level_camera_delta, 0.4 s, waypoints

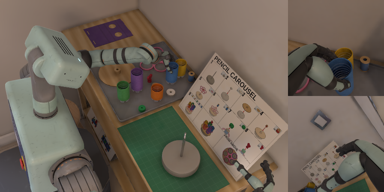R 290 749 414, -22 7 97, 91 37 18, 81, tips 13 -10 103, 18 89 104, 3 90 105. L 138 1014 1066, 53 84 -12, -21 0 -98, 50, tips 13 -8 104, 18 -71 105, 4 -71 105. Base. Camera 1116, 1 75 66, 100 -1 0

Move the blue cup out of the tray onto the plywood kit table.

R500500500 L504462466500513500497t501498500i500501500m500501500
